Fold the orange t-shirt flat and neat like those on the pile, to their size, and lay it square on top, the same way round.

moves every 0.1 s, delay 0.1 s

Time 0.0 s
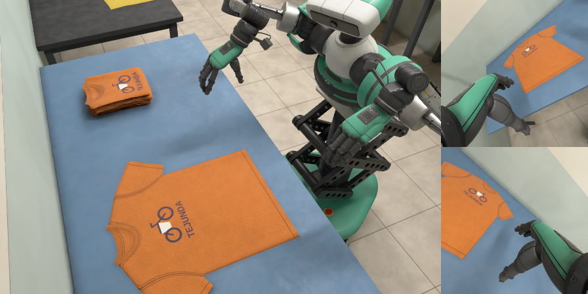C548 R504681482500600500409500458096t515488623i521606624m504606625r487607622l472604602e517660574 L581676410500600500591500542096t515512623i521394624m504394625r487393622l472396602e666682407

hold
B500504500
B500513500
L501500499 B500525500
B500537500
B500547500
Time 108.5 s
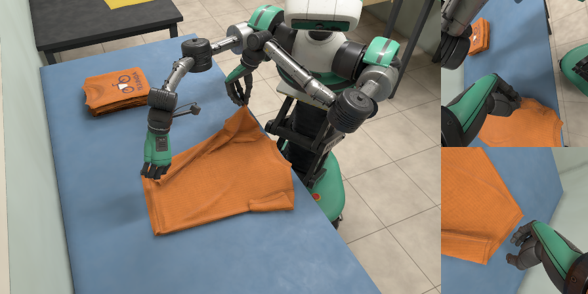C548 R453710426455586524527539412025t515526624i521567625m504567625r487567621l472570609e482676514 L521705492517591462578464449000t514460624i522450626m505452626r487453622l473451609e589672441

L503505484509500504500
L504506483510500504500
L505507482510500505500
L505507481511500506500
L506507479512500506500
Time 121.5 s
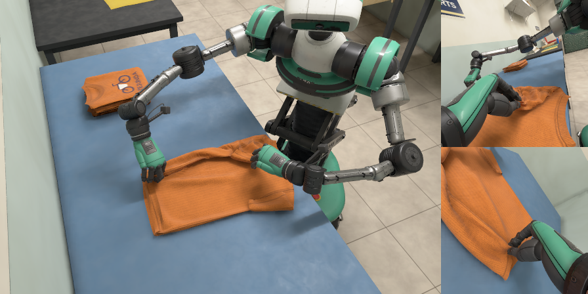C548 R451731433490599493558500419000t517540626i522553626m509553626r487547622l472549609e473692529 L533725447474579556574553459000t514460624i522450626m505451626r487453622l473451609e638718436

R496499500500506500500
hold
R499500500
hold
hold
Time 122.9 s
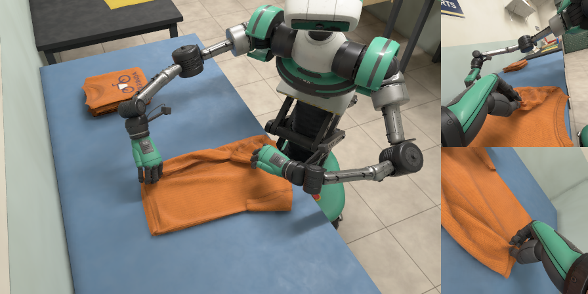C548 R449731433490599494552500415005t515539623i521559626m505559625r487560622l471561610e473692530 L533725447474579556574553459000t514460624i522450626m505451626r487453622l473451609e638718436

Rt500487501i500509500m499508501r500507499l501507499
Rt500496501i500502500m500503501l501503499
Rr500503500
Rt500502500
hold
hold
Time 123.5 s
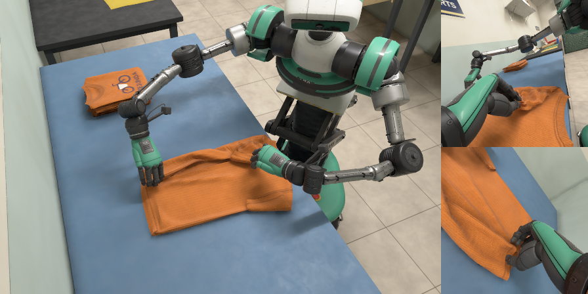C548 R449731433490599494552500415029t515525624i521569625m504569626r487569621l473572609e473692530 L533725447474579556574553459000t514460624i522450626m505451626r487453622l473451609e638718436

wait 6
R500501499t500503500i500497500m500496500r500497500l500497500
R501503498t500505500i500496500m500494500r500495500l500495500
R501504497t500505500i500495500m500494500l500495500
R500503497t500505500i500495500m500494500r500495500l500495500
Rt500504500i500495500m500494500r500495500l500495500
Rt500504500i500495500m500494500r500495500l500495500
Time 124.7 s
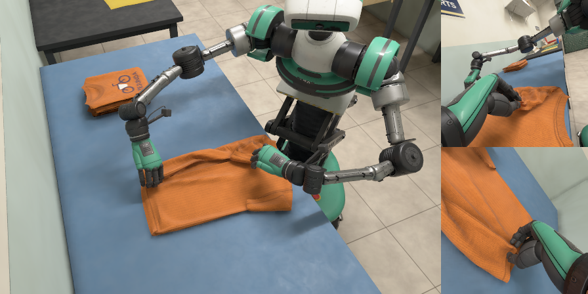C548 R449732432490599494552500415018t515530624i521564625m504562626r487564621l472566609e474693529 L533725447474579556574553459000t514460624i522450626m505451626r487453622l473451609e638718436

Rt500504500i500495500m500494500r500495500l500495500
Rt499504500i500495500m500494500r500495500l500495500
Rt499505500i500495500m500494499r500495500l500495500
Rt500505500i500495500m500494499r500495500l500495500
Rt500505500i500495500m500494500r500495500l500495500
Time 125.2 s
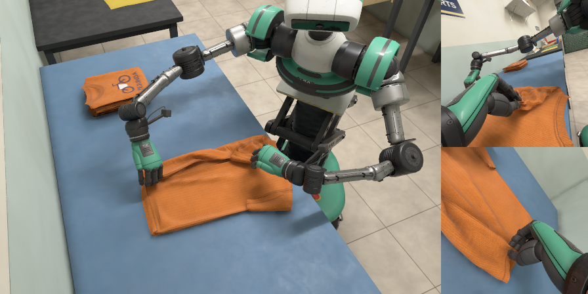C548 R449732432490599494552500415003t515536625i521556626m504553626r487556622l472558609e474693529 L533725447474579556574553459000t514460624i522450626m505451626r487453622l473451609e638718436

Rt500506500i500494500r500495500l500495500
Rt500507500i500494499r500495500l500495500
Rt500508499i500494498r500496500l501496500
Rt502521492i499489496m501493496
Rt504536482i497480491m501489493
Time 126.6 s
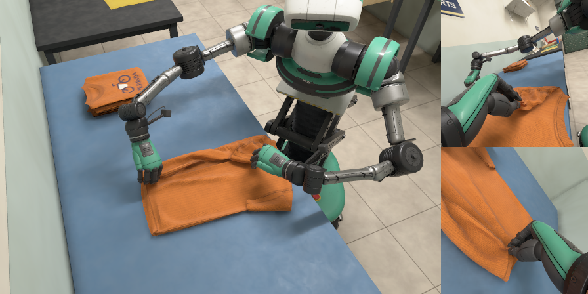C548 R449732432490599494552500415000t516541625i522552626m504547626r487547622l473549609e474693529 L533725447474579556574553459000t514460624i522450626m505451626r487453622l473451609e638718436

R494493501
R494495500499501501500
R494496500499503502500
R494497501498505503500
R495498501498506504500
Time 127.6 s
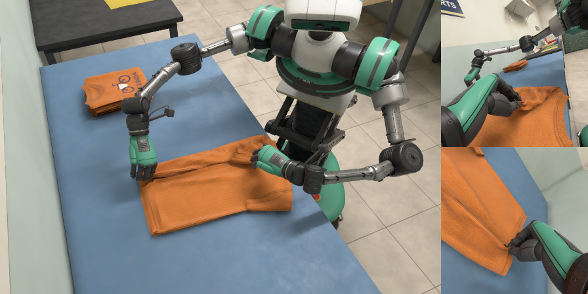C548 R444729432480598491540500408000t516541625i522552626m504547626r487547622l473549609e471692534 L533725447474579556574553459000t514460624i522450626m505451626r487453622l473451609e638718436

hold
hold
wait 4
R500500500502500502500 L501501499
R500501500504500504500 L501502498502500501500
R499502500506500506500 L502503496503500502500
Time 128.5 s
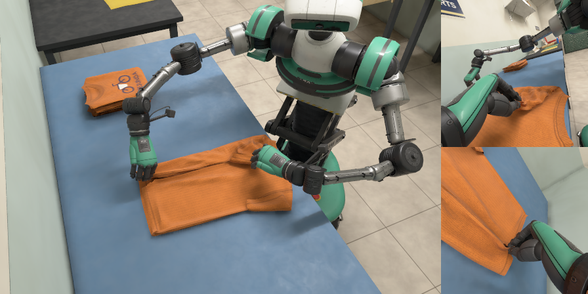C548 R444729432478597492540502408000t516541625i522552626m504547626r487547622l473549609e471692534 L533725447474579556574554459000t514460624i522450626m505451626r487453622l473451609e638718436

R499502499508499507500 L502504496504500502500
R499502499509499508500 L502505495504500502500
R498503499510499509500 L502505495504500502500
R498503499510499510500 L502505494504500502500
R498503499510499510500 L502505495505500502500
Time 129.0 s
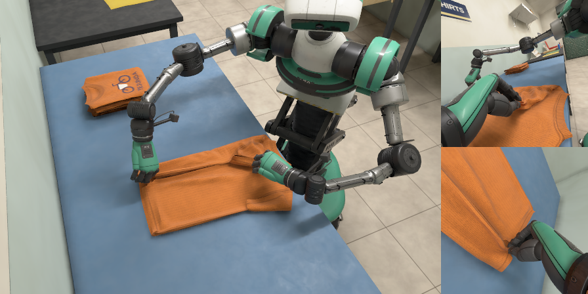C548 R442731432465593507540522411000t516542625i522552626m504547626r487547622l473549609e473689528 L534728444471573562572559463000t514460624i522450626m505451626r487453622l473451609e637721438

R498503500509499509500 L502505495505500502500
R499503500508499508500 L502505496504500502500
R499502499507500506500 L502504496503500502500
R499502500505500505500 L502502498
L501501499
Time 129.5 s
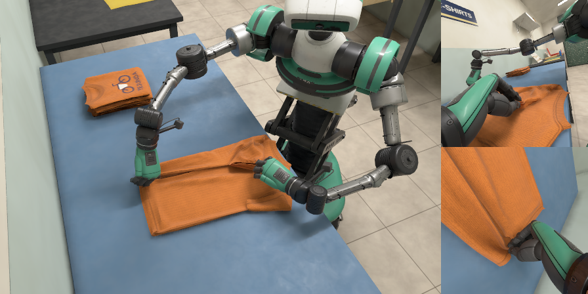C548 R441732433453586519537539415000t516542625i522552626m504547625r487547622l473549609e477687521 L534730442469568567570564467000t514460624i522450626m505451626r487453622l473451609e637723439

L500500500501500500500
hold
L500500500500500500500
hold
hold
R500499500
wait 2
L500500498
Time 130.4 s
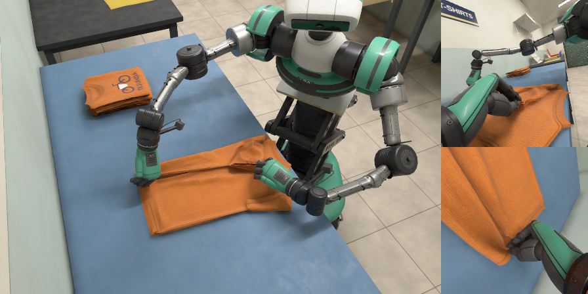C548 R441733433451585521536541416000t516543625i522552626m504547625r487547622l473549609e478687521 L534730442469567568570564468000t514460624i522450626m505451626r487453622l473451609e637724440

L499500496
L498500495
L498500495
L498500495
L499500495
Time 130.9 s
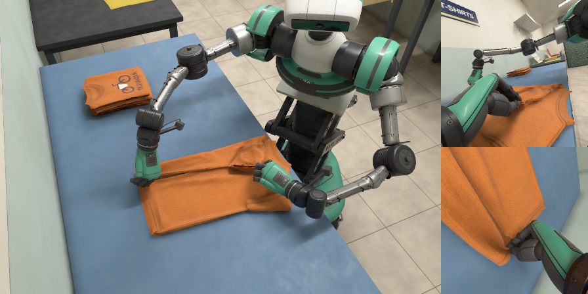C548 R441733433451585521536541416000t516543625i522552626m504547625r487547622l473549609e478687521 L534730440469567568570564468000t514460624i522450626m505451626r487453622l473451609e635723439

L499500496
L499500498
hold
hold
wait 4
Rt506541475m501488493 L500499500499500500500t507459476m500514492
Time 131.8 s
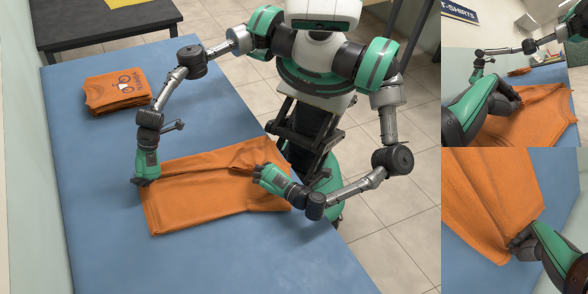C548 R441733433451585521536541416000t516543625i522552626m504547625r487547622l473549609e478687521 L533731438469567568570564468000t514460624i522450626m505451626r487453622l473451609e633723439

Rt504529484i497483492m500496496r500505501l498505501 L500499500498500499500t505470484i497517492m500506495r500495501l499495501
R501499500t501504496i499502499m500510499r500511500l498510501 L500499500497500498500t502493496i499498498m499493498r499486501l498486501e503494497
R501498500t499485500i498508498m500517501r500522502l500519501 L500499500496500498500t501511500i499486500m499483499r499483500l499485500
Rt499481501i498516500m500514500r500515500l500513500 L501499499496500499500t501516501i499482501m499483500r501489499l500488500
R500498499t499480501i498515499m500514500r500509499l501507499 L501500500496500498500t501518502i499486500r501492499l501493499
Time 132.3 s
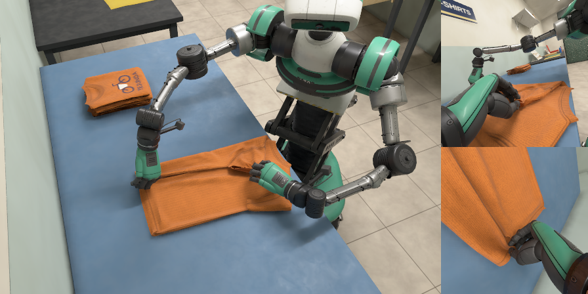C548 R441732433451585521536541416007t515537623i522558625m504560625r487563623l471563610e478686521 L533731438471571564571561465007t515463623i521441625m504440625r487439622l471437610e634721438

R500497499t500492500i499508500m500507500r500503498l501505499 L500499499496500498500t500507500i500495499m500496500l501495500
Rt500499500i500501500 L500498499496500498500t500501500i500501499
R501497500 L500499499495500498500m500501500
R501497499i500499500m500499500 L501499498495500498500
R501497498t500501500 L501499496495500497500
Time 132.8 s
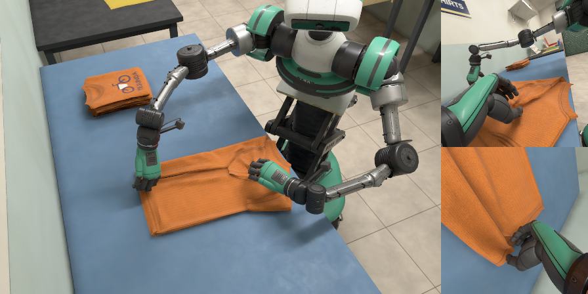C548 R441731432451585521536541416029t515525624i521569626m504569625r487569621l473570609e478686520 L533731437473576559573556461026t515474624i521433625m504433625r488433621l472431610e634719437

R501497498501500500500 L502499493494500497500
R502497498 L502499491493500497500
R502496498 L503499490493500497500
R502496497 L503498489493500497500
R503496496 L503499488493500497500
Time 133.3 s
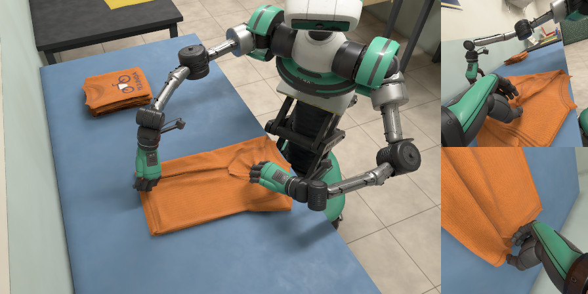C548 R442730431451584522536542417027t515526624i521568625m504568625r487569621l473570609e479685518 L534731432477584549576547455025t515473624i521433625m504433625r488433621l472431610e634716435

R504496496 L503499488493500497500
R503495497 L503500489493500496500
R502495497 L502499491494500497500
R503495497 L502499493494500497500
R503494497499500500500 L503498495495500498500
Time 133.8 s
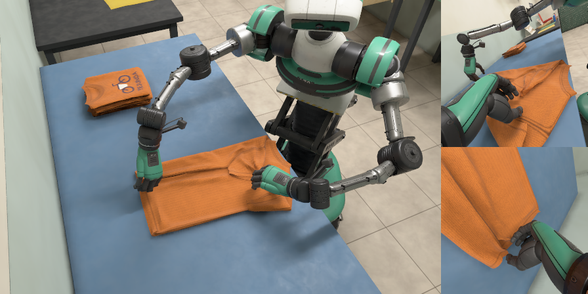C548 R443728429451584522536542417027t515526624i521568625m504568625r487569621l473570609e481684516 L536731426482591539578537450025t515473624i521433625m504433625r488433621l472431610e633712433

R503493498498500499500 L503496496495499498500
R503492498498501498500 L503495496496499497500
R504492499497501498500 L503493496496498497500
R504491499496501498500e495496507 L504492497496497497500
R504491500495502497500 L504490497496497497500
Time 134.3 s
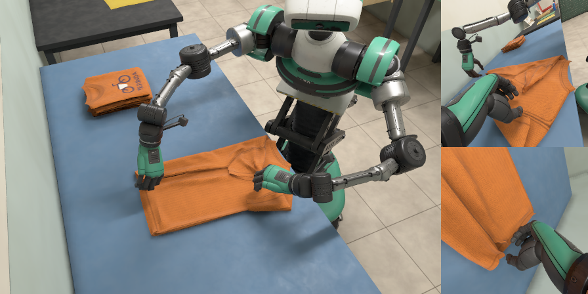C548 R445724428453586519536538415027t515526624i521568625m504568625r487569621l473570609e480683516 L537729423486594531581529449025t515473624i521433625m504433625r488433621l472431610e634709432

R504489499494502496500 L503488498496497498500
R505491500493502495500 L504487498496496498500
R505490500493503495500 L504486498497495497500e507489497
R505488500492503494500 L504485498497495497500
R505487500491503494500 L504483499497495497500
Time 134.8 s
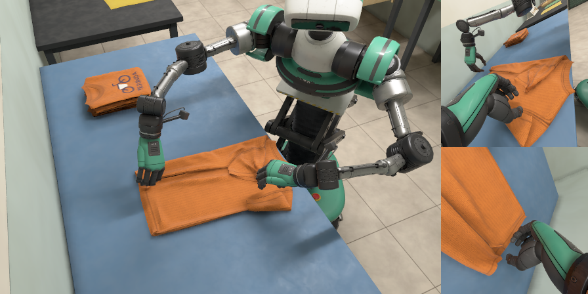C548 R448719427461591510534525409027t515526624i521568625m504568625r487569621l473570609e477683521 L539722422489597523586521453025t515473624i521433625m504433625r488433621l472431610e637704430

R505488501491503494500 L505483499497494497500
R505487501491503494500 L504482500498494497500
R506487501491503493500 L504481501498494497500
R507486501490503493500 L505480501498494498500
R506487502490503493500 L505481502498494498500
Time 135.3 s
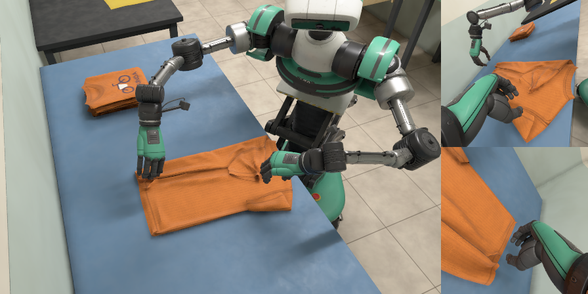C548 R451713427470595497532507405027t515526624i521568625m504568625r487569621l473570609e473684529 L542714421492598518591515461025t515473624i521433625m504433625r488433621l472431610e640699429

R503491502494502495500 L503488502
R501496501498501498500
hold
L500500499
R500500500
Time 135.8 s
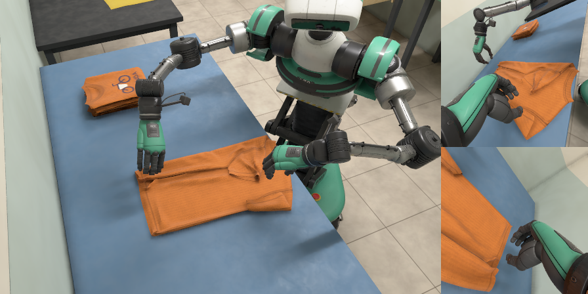C548 R453709427477597489529496404027t515526624i521568625m504568625r487569621l473570609e471686533 L543710422493598516593512466025t515473624i521433625m504433625r488433621l472431610e641697429

hold
L500499501500499500500 B502502500
B506508502
L501500499 B513517504
B520526505
B526533506
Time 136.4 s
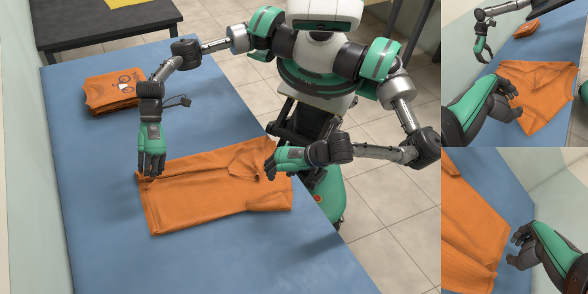C548 R454709423477597489529496404027t515526624i521568625m504568625r487569621l473570609e473686528 L545709418493599515594512467025t515473624i521433625m504433625r488433621l472431610e643697425

B530537508
B531540509
B531540508
B530538507
B527533507
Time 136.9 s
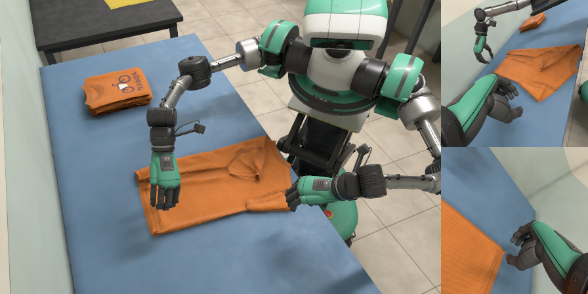C548 R466710395477597489532497405027t515526624i521568625m504568625r487569621l473570609e481686501 L557710393492598516594512469025t515473624i521433625m504433625r488433621l472431610e655697403

B521527506
B515520504
B508511502
hold
hold
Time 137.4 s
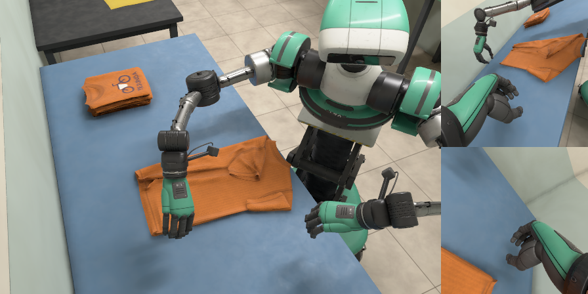C548 R474710377477597489534497406027t515526624i521568625m504568625r487569621l473570609e487686484 L565710376492598516595513471025t515473624i521433625m504433625r488433621l472431610e662697389

hold
hold
hold
hold
hold
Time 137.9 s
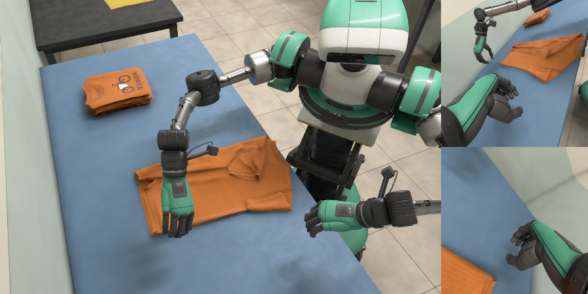C548 R474710377477597488534497406027t515526624i521568625m504568625r487569621l473570609e487686484 L565710377492598515595513471025t515473624i521433625m504433625r488433621l472431610e662697389

hold
R499501501 L498501504499502500500t500502500i500498500m500497500r500497500l500497500
R497503502 L497503507499505499500
R495504503501500499500 L495505511498507499500i500498500m500498500
R494505504 L493505514497508499500t500501500
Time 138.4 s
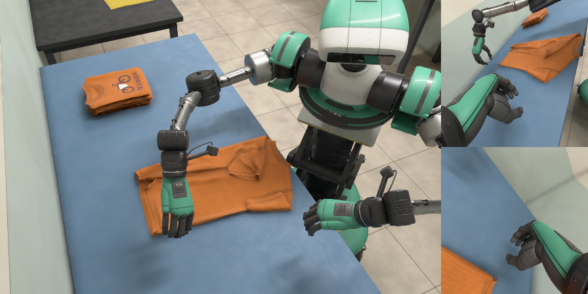C548 R474710377477597488534497406027t515526624i521568625m504568625r487569621l473570609e487686484 L564710378493599515594512468029t515475624i521432625m504431625r488431621l472429610e661697389

R494506504501501499500 L492506516497509499500
R493507505500501499500 L491507518497511498500
R492508505500500498500 L490508520497512498500
R491508506501500498500 L490508521496513498500
R491509506 L489508522496513498500
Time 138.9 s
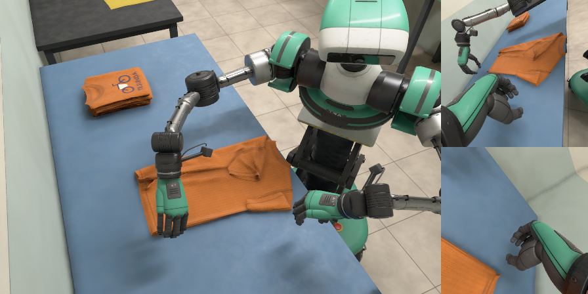C548 R470714380479597490533497406027t515526624i521568625m504568625r487569621l473570609e487687486 L560714386497599510587507451030t515476624i521431625m504430625r488430621l472428610e656698388

R491509506501501499500 L489509523496514498500
R491510506501501498500 L488510524495514498500
R490509507501501498500 L488510525495515498500
R490510507501501498500 L488510525496515498500
R490509507501500498500 L488510524496514498500
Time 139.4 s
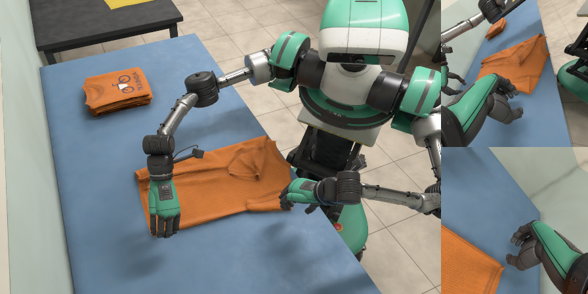C548 R466718382482598492532498405027t515526624i521568625m504568625r487569621l473570609e486689487 L555718397502600502574500432030t515476624i521431625m504430625r488430621l472428610e646700388

R491509506501500499500 L489509523496513499500e482498501
R491508505501501499500 L490508522496513499500
R492508505501501499500 L491507520496512499500
R493507505501500498500 L491507519497511498500
R494507505501500499500 L492507517497510498500
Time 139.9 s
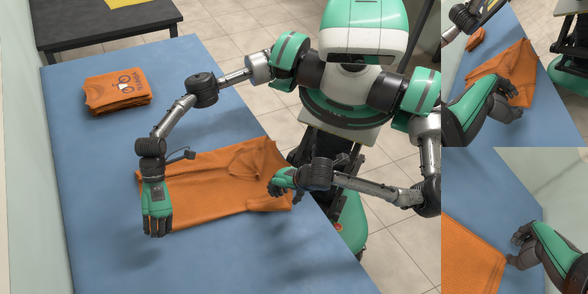C548 R461724386485599494531499405027t515526624i521568625m504568625r487569621l473570609e486691488 L549724410505600493552492415030t515476624i521431625m504430625r488430621l472428610e636699389

R495506504501500499500 L493506515497509499500
R495504503 L495505512498507499500
R496502502 L496503509499506499500
R498501501 L498501505
hold
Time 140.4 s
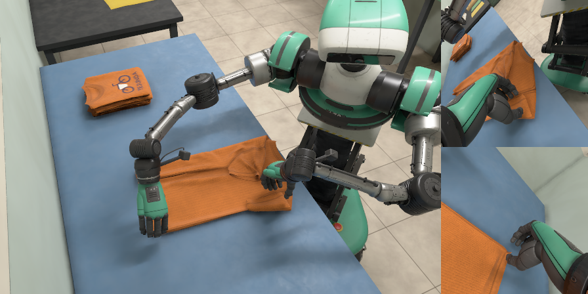C548 R458727388487599495531499405027t515526624i521568625m504568625r487569621l473570609e486692488 L546727417506599488539486409030t515476624i521431625m504430625r488430621l472428610e628699391

hold
hold
hold
R500502501 L500502501
R500505501 L499505501
R500507501 L499507500
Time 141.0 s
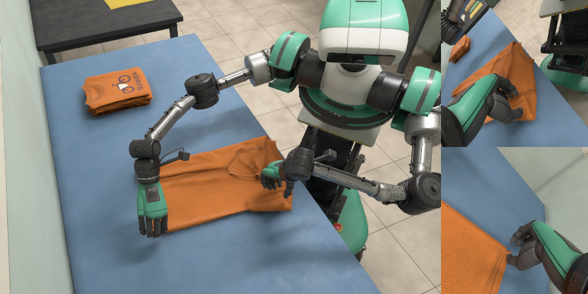C548 R458728388487599495531499405027t515526624i521568625m504568625r487569621l473570609e486692488 L546728417506599488538487408030t515476624i521431625m504430625r488430621l472428610e628700391

R500509500 L499508500500500501500
R500510501 L500510500
R501511501 L500510501
R500510501 L499510501501500500500
R500510501 L499509500
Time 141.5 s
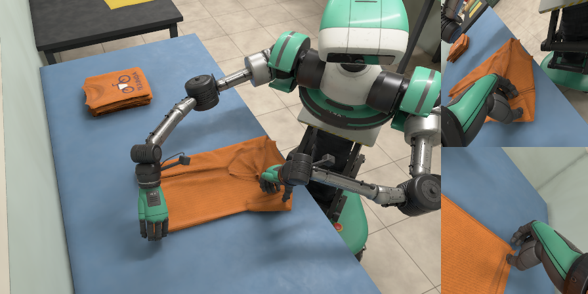C548 R458733388487599495531499405027t515526624i521568625m504568625r487569621l473570609e486694489 L545732417505599488538487408030t515476624i521431625m504430625r488430621l472428610e629702392

R500508501 L499507500
R500506500 L500505500
hold
L500501500
hold
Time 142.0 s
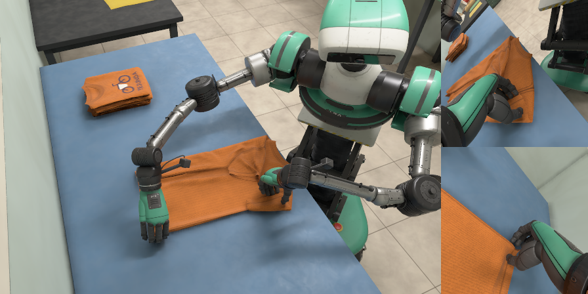C548 R457735388487599495531499405027t515526624i521568625m504568625r487569621l473570609e487696489 L545735418505599489538488408030t515476624i521431625m504431625r488430621l472428610e629704392

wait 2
R500503501503501501500t500504500i500496500m500496500r500497500l500496500 L499500501t500496500i500503500m500504500r500503500l500504500
R500502501504501502500t500505500i500495500m500495500r500496500l500495500 L499500502499500500500t500495500i500504500m500505500r500504500l500505500
R500503502504500501500m500495500r500496500l500495500 L498501503497500499500i500504500m500505500r500504500l500505500
R499503503t500504500i500495500m500495500r500496500l500495500 L498500504497500498500t500496500i500504500m500505500r500504500l500506500
R498503504t500504500i500495500m500495500r500496500l500495500 L498500504497500498500t500496500i500504500m500505500r500504500l500506500
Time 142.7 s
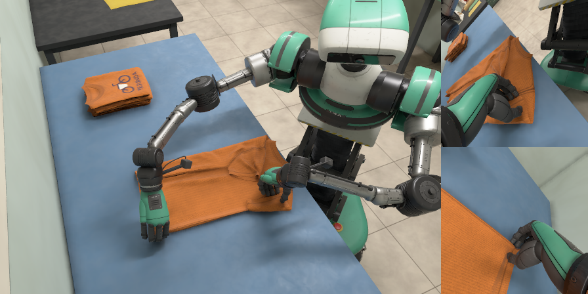C548 R458735388485599498530503405019t515530624i521565625m504563625r487565621l472566609e487695488 L544735418505599487538486409021t515471624i521435625m504435625r488434621l472433610e628703392

R498503504t500504500i500495500m500495500r500496500l500494500 L498501504497500498500t500496500i500504500m500505500r500504500l500506500
R498503504t500504500i500494500m500495500r500496500l500494500 L498501504496500498500t500496500i500504500m500505500r500504500l500506500
R498503504t500504500i500494500m500495500r500496500l500494500 L498500504495500498500t500496500i500503500m500505500r500504500l500506500
R498503504t500504500i500494500m500495500r500496500l500494500e498497504 L498500504495500498500t500496500i500503500m500505500r500504500l500506500
R498503504t500505500i500493500m500495500r500496500l500494500 L498501504496500498500t500495500i500503501m500505500r500504500l501506499
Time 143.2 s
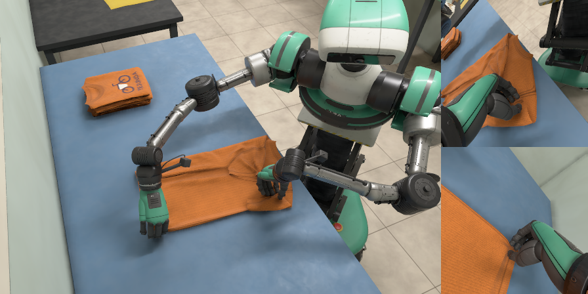C548 R457735390485599499530503405006t515535624i521558626m504555625r487559621l472557610e486695489 L544735420509598480537478410008t515466624i521442625m504443625r488440621l472442610e625702393

R498503504t500505500i501493499m500495500r500496500l500494500 L498501504t500495500i500503501m500505500r500504500l501506499
Rt500505500i501491498m500494500r500495500 L498501503t500495500i500504501m500505500r500505500l500505500
Rt500507500i500493498r500495500 Lt500494500i500505500m500506500r500505500
R499503501i499496499m500498499r500495500 Lt500492499i500506499r500505500
Rt502521492i498489496m501493496r500495500 Lt501487496i500506498m501504498r500506500
